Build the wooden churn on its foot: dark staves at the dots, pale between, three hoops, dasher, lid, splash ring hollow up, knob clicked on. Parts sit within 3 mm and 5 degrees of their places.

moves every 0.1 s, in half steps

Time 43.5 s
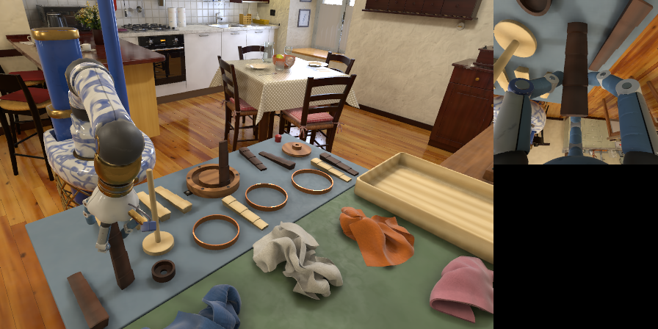C529 R431614377471594517416483449054t500476647i520512646m450529646e407547436

hold
hold
Rt500488500i509505500m510495500
Rt500482498i512507499
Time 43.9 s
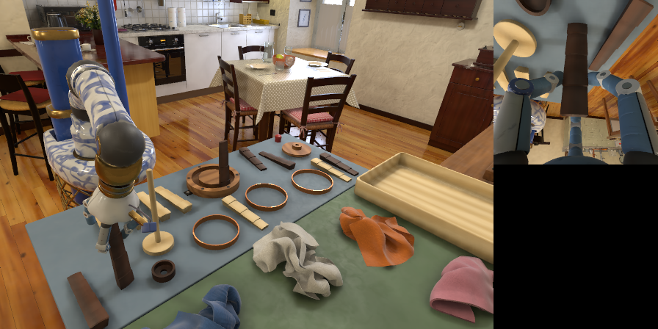C529 R430614377471594517416483449055t500474647i521512646m451528646e407548436

Rm508495500
Rt500492499i508505500
Rt500503501i501500501
Rt500506501
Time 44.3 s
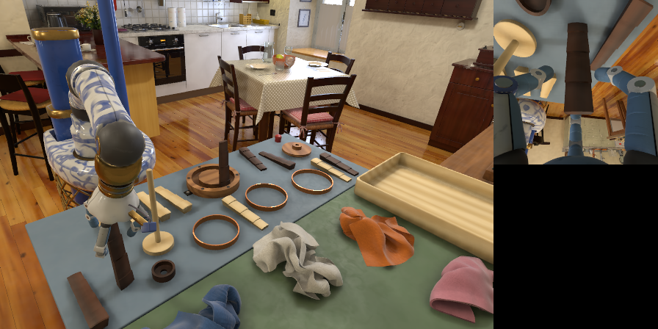C529 R430614376471594517416483449067t500459646i532519646m459524646e407548436

Rt500506501i498498501
hold
Rt500502500i499499500
Rt500501500
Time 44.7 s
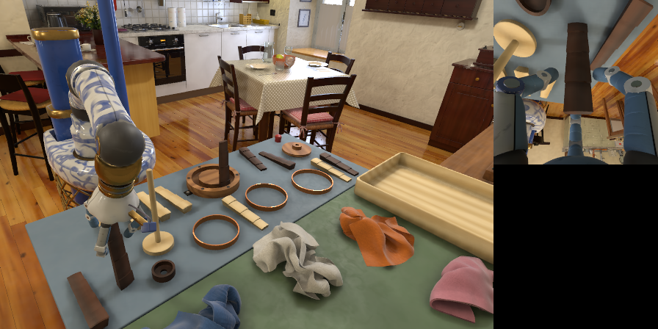C529 R430614376471594517416483449061t500465647i530517647m459523646e407548436

hold
hold
R503504497496500494500
R504508495492500486500
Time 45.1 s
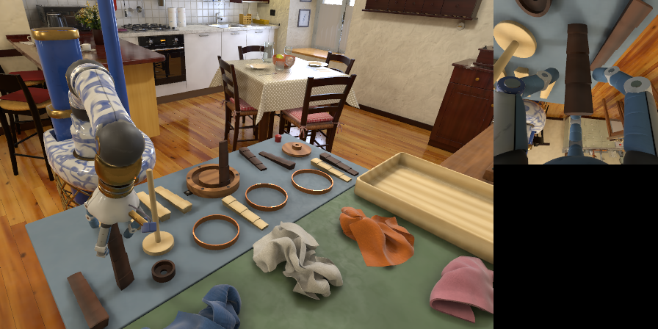C529 R431615376472595516416484449061t500466646i530517646m459523646e406546436

R507512494489502479500
R510516491486502475500
R510518491484500475500
R509516493484500475500
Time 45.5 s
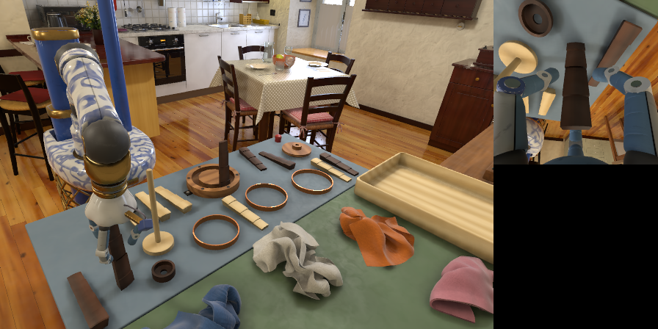C529 R433619374488599507413493451061t500466646i530517646m459523646e400538439

R508512495487502478500
R506508496491502484500
R501504496
hold
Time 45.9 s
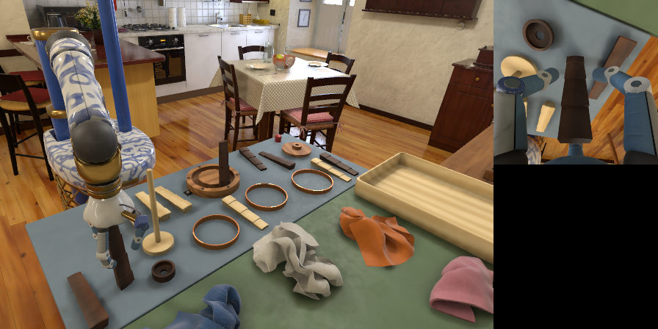C529 R434621373500600500412500452061t500466646i530517646m459523646e396533441

hold
hold
Rt500510500i492495500m508495500
Rt500517501i490494502m511494503
Rt500517500i490494501
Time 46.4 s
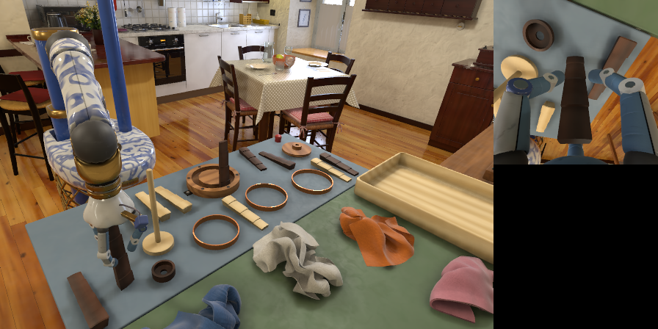C529 R435621373500600500412500452043t500477647i523513648m466519648e396533441

Ri489494500m510494503
Rm513493500
Ri494497499m515492498
Rm515491497
